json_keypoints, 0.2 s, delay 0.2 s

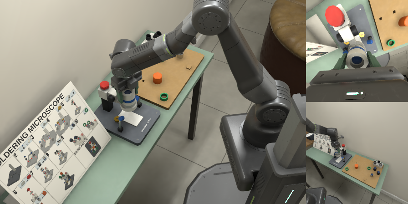R 258 488 147, 0 0 -100, 54 -84 0, 62. Base. Camera -688 505 1236, 63 -8 -77, -13 -99 -1
{"arm": {"points": [258.6, 487.3, 266.6, 236.2, 521.7, 146.7, 280.6, 453.3, 146.5]}, "base": [0.0, 0.0, 0.000]}

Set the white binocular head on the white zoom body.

{"arm": {"points": [258.7, 487.5, 289.0, 236.2, 521.9, 169.1, 280.6, 453.5, 168.9]}, "base": [-0.1, 0.0, 0.000]}
